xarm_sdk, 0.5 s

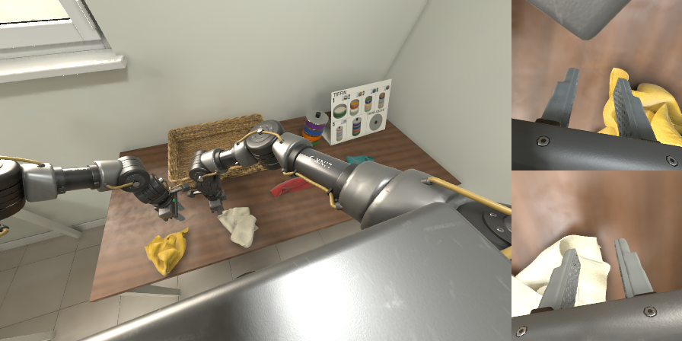R 484 26 54, -3 0 -100, 100 -3 -3, 36. L 488 175 97, -3 -14 -99, -100 3 3, 36. Base. Camera 120 -22 785, 56 -19 -81, -32 -95 0
right.set_servo_cartesian([484.2, 26.3, 53.6, -178.2, 0.1, 88.3])
right.set_gripper_position(278)
left.set_servo_cartesian([488.5, 175.0, 97.1, 178.5, -7.9, -91.7])
left.set_gripper_position(278)
base.move(0.0, 0.0, 0.0)

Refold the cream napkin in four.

right.set_servo_cartesian([484.8, 26.4, 41.7, -178.5, 0.0, 88.4])
left.set_servo_cartesian([488.0, 176.4, 96.9, 178.4, -8.0, -91.7])
base.move(0.1, 0.0, 0.0)
